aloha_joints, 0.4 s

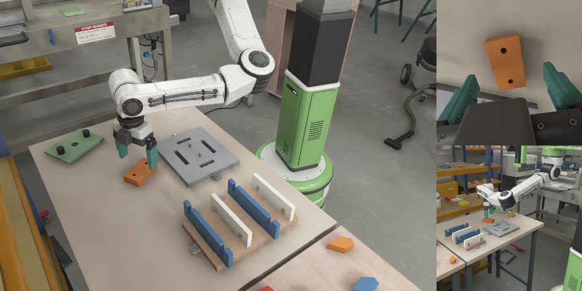R joints -96 64 90 94 -64 -92 -41, 663 318 62, 0 0 -100, 69 -73 0, 94. Torso joints 531. Base. Camera 690 1096 681, -26 -75 -61, -95 32 1
[-1.676, 1.119, 1.568, 1.646, -1.121, -1.606, -0.720, 1.00, 0.531, 0.000, 0.000, 0.000]

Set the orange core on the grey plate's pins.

[-1.682, 1.081, 1.593, 1.602, -1.081, -1.565, -0.695, 0.81, 0.531, 0.000, 0.000, 0.000]
